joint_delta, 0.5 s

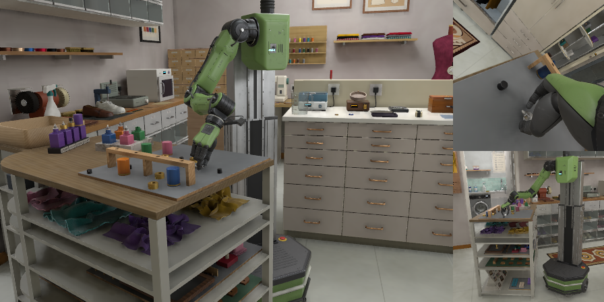R joints 3 37 93 -81 45, 444 -482 908, -19 -18 -96, 68 -73 0, 15, tips 15 26 124, 15 68 125, 6 44 74, -10 40 66. Torso joints 825. Base. Camera 1630 -924 1260, -89 40 -24, 41 91 -2

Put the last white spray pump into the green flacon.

R500500501500500490t500506500i500492500m500500499r500500500 B500500500
